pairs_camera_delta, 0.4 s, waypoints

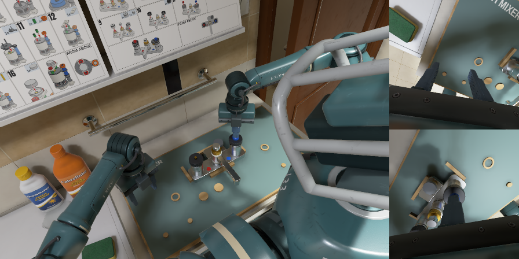R 141 13 936, 9 68 72, 99 3 -15, 0. L -147 184 792, 9 69 72, 71 -55 44, 59. Base. Camera 1661, -9 -69 -72

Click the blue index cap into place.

R: position x=+0 y=+1 z=+1 rotation rx=-0.6 ry=+0.3 rz=-0.3 grip=+1 | L: position x=-1 y=-1 z=+2 rotation rx=-0.2 ry=+0.1 rz=-0.1 | base forward=+0 left=+0 turn_left=+0.0
